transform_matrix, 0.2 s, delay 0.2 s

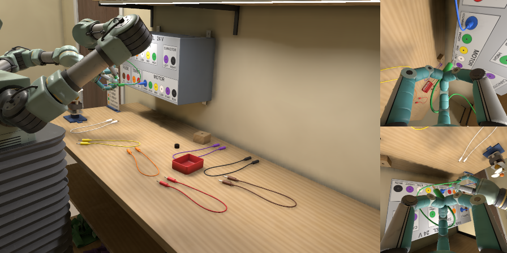R 478 -66 315, 68 29 -67, 7 89 45, 1, tips 0 -6 130, 9 4 133, -9 4 133. L 588 27 234, 65 -56 -52, 74 27 62, 1, tips 0 6 129, 9 -4 132, -9 -4 132. Base. Camera -398 -1107 533, 77 56 -31, 60 -80 5
right matrix: -0.727 0.068 0.684 0.478 0.353 0.890 0.287 -0.066 -0.589 0.450 -0.671 0.315; gripper: 0.001; thumb: 0.000 -0.006 0.130; index: 0.009 0.004 0.133; middle: -0.009 0.004 0.133
left matrix: 0.208 0.735 0.645 0.588 0.781 0.273 -0.562 0.027 -0.589 0.620 -0.517 0.234; gripper: 0.001; thumb: 0.000 0.006 0.129; index: 0.009 -0.004 0.132; middle: -0.009 -0.004 0.132
base: 0.000 0.000 0.000

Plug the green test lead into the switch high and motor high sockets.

right matrix: -0.685 -0.135 0.716 0.494 0.036 0.975 0.218 -0.055 -0.727 0.176 -0.664 0.323; gripper: 0.000; thumb: 0.000 -0.002 0.128; index: -0.002 -0.001 0.125; middle: 0.002 -0.001 0.125
left matrix: 0.207 0.735 0.646 0.588 0.780 0.275 -0.562 0.027 -0.590 0.620 -0.517 0.234; gripper: 0.000; thumb: 0.000 0.001 0.126; index: -0.005 0.002 0.121; middle: 0.004 0.002 0.122
